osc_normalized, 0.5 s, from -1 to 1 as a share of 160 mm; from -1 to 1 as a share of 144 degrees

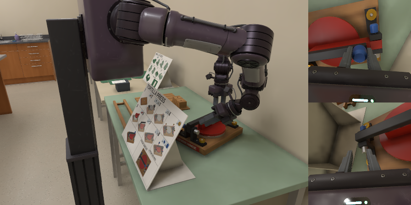R 399 -88 957, -56 55 -61, 82 28 -50, 31. L 561 38 949, 0 0 -100, 100 6 0, 31. Base. Camera -99 -824 1396, 32 87 -37, 94 -35 -2

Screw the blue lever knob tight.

[0.000, 0.000, 0.000, 0.000, 0.000, 0.000, 0.43, 0.000, 0.000, 0.000, 0.000, 0.000, -0.330, 1.00, 0.000, 0.000, 0.000]
